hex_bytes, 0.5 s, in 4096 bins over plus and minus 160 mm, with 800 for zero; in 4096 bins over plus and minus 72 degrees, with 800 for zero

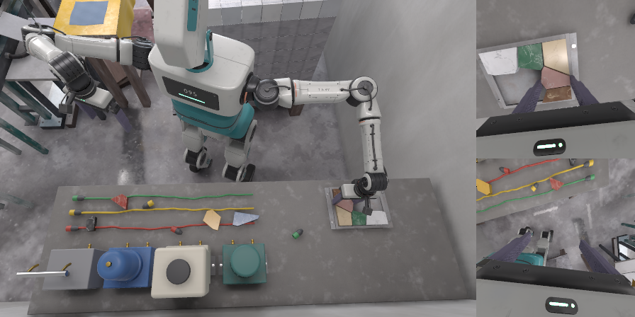R -421 795 480, 0 100 0, -93 0 37, 128. L 457 1088 281, 0 100 0, -100 0 -2, 73. Camera 1120, 1 92 40, 100 -2 0

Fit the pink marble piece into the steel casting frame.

800800800800800800000804800824800800800507
